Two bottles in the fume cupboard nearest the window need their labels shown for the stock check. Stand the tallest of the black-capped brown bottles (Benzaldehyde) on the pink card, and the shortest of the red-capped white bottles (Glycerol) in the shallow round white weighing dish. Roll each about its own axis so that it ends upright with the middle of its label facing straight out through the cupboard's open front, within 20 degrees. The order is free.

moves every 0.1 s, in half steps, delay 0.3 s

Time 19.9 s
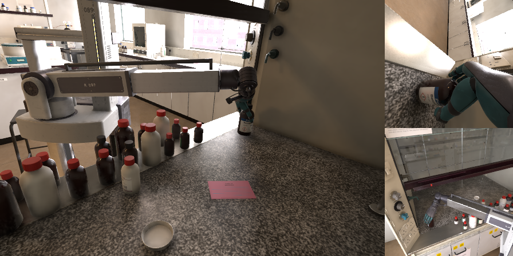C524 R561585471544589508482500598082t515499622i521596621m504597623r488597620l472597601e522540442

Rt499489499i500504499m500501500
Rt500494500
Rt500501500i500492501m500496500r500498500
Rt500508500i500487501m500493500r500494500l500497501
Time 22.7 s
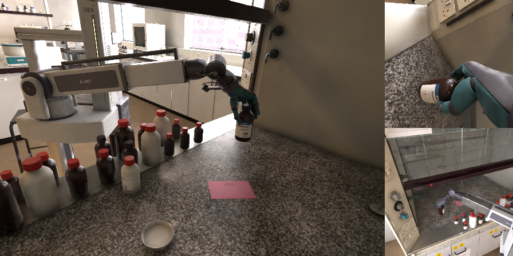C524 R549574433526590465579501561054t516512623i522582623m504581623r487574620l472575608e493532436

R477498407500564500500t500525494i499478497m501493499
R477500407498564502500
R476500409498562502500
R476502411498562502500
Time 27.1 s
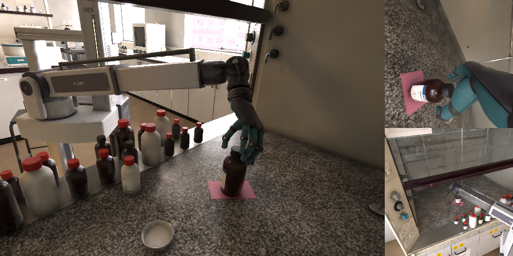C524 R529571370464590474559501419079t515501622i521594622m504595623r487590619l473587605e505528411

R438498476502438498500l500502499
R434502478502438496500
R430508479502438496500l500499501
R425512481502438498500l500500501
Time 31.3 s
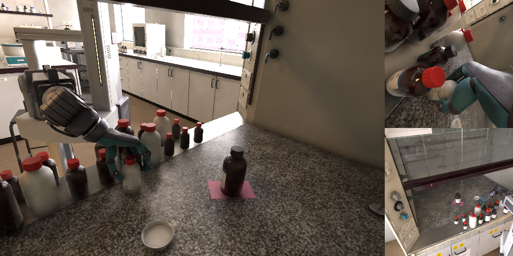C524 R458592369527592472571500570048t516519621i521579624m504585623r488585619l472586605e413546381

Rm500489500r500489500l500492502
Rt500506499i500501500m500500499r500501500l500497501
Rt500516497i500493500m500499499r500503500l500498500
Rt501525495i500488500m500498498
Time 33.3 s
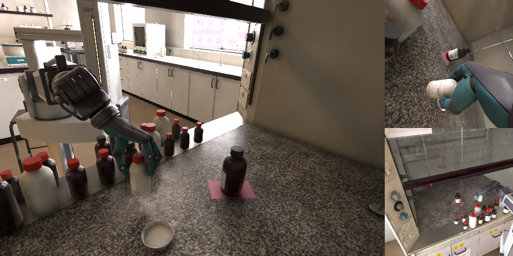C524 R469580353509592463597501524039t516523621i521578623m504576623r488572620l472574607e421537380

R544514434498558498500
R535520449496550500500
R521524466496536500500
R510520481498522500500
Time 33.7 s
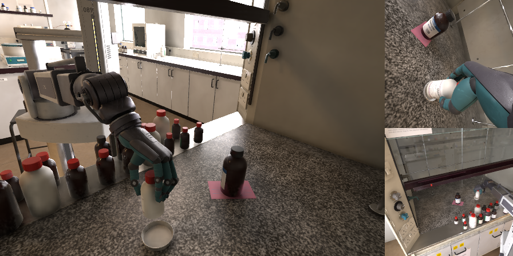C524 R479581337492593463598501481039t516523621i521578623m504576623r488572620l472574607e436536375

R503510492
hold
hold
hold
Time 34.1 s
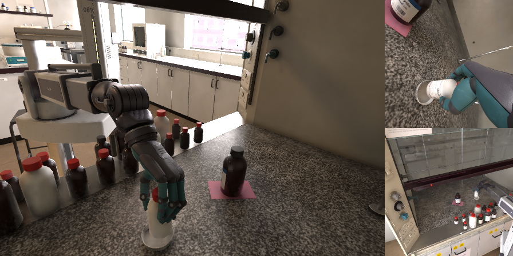C524 R483585330484592465591500459039t516523621i521578623m504576623r488572620l472574607e446540373

R496502500500498500500
R494506499500494500500
R492508499500492500500
R492508501500490500500
R494508501500492498500
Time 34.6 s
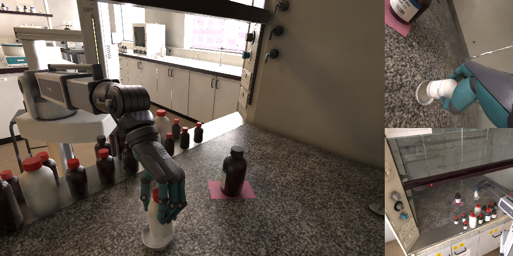C524 R483585331484592465591500459039t516523621i521578623m504576623r488572620l472574607e447541373

R496510500
R496510498
R496510498
R498508498
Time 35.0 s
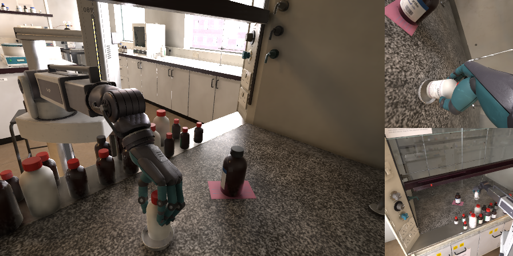C524 R482587331486592463594500465039t516523621i521578623m504576623r488572620l472574607e444542373

R498510498
R498510498
R498510498
R498498498
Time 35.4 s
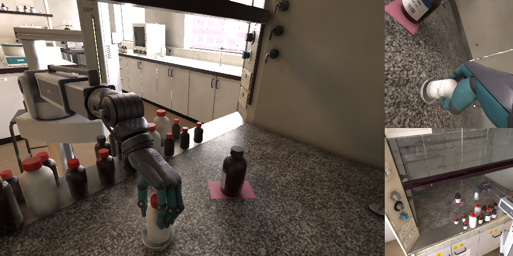C524 R482589331487592463594500465039t516523621i521578623m504576623r488572620l472574607e444544373

hold
hold
hold
hold
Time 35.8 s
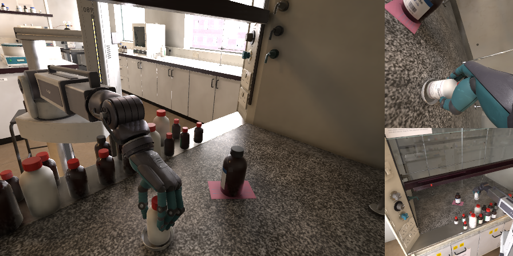C524 R482590331487592463594500465039t515523621i521578623m504576623r488572620l472574607e444545373

hold
R498502500t500517496i500492500
Rt500508498i500496500m500495499
R498502498t500499500i499500500m500501500
Ri500501500r500501500l500501500
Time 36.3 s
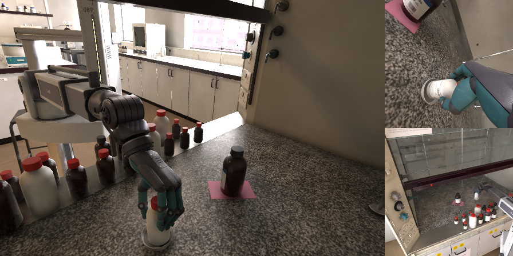C524 R482590331487592463594500465039t515523621i521578623m504576623r488572620l472574607e444545373

Rm500501500
R498494498t501500500i500501500m500501500r500502500l500502500
R498478498t500498500i500502500m500502500r500503500l500503500
R498456498t500493500i500506500m500505500r500507500l500506499
R496432500t500488500i500508500m500508500r500513500l500510498
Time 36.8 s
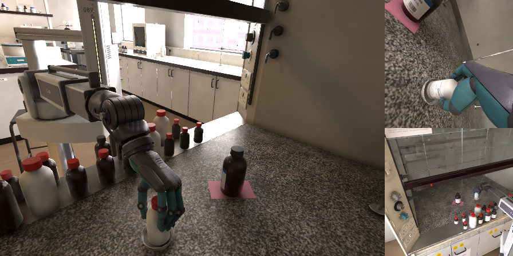C524 R482591331487592463594500465043t515521621i521580623m504577623r488572620l472574607e444545373

R494412501t500487500i500510499m500511500r500514500l500513497
R481402514t500487500i500510498m500511500r500514500l500513496
R465406529t500488501i500510498m500512500r500512500l500511496
R445432549t500490501i500508498m500509500r500510500l500508497
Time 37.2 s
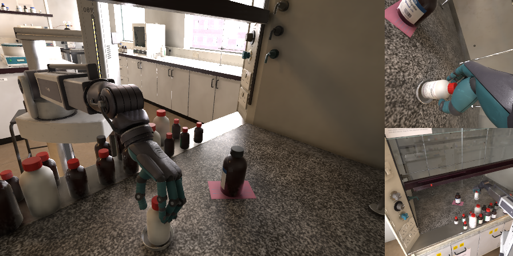C524 R482582331487592463594500465054t515515621i521585623m504582623r488580620l472580607e444538373

R434460560t500494500i500504499
R438482557i500501500
R452494542i500499500
R472500521
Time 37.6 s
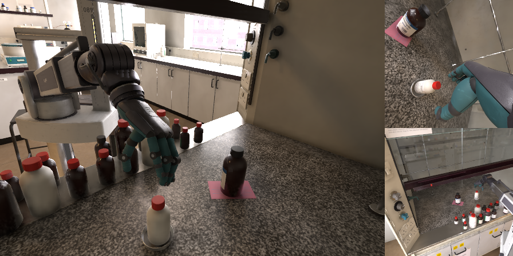C524 R476564337487592463594499465082t515500622i521597621m504596623r488596620l472595602e438524378

hold
hold
R498500498
hold
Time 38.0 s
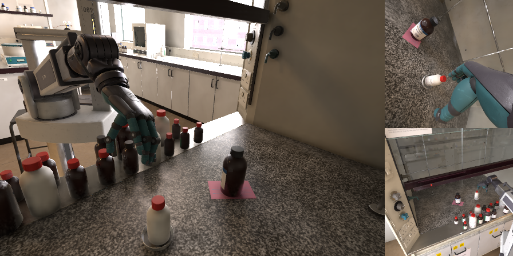C524 R466562347487592463594499465085t515497622i521597621m504598623r488599620l472597601e428522388

hold
hold
hold
hold
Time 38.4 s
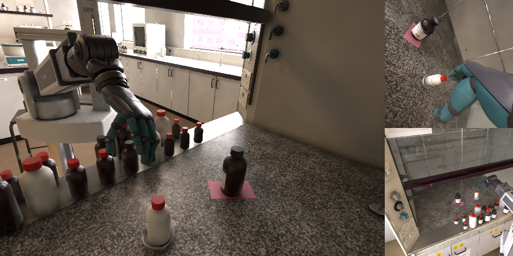C524 R466562347487592463594500465085t515497622i521597621m504598623r488599620l472597601e429522388

hold
hold
hold
hold
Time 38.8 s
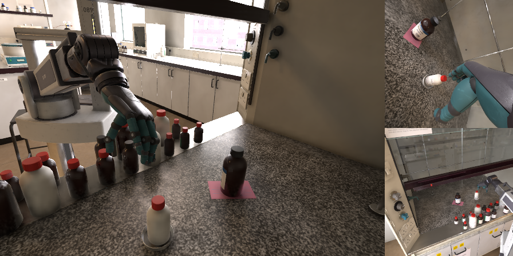C524 R466562347487592463594500465085t515497622i521597621m504598623r488599620l472597601e429522388

hold
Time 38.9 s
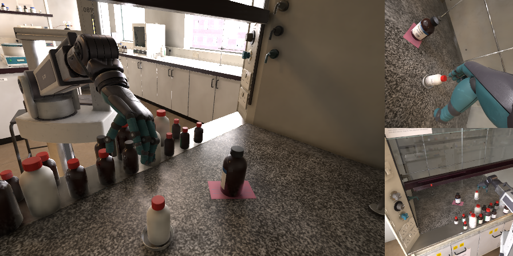C524 R466562347487592463594500465085t515497622i521597621m504598623r488599620l472597601e429522388

hold
hold
hold
hold
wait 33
done
